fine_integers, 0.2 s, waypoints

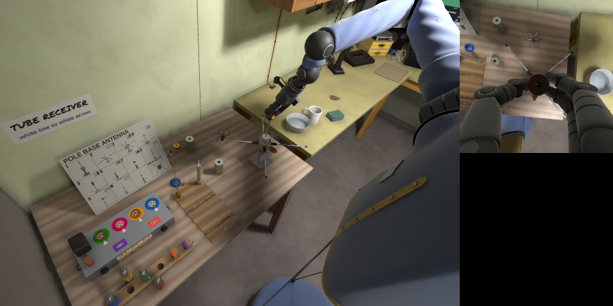R 588 -397 1156, 40 -7 -92, -18 -98 0, 25, tips 0 -24 176, 15 23 178, -15 24 178. Base. Camera 278 443 1837, 35 -57 -74, -82 -57 6
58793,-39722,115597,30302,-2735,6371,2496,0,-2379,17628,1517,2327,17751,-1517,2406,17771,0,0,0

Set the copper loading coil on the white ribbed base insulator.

58753,-39738,115166,30302,-2735,6367,995,0,-1640,17367,1517,1776,17584,-1517,1839,17598,0,1,-2
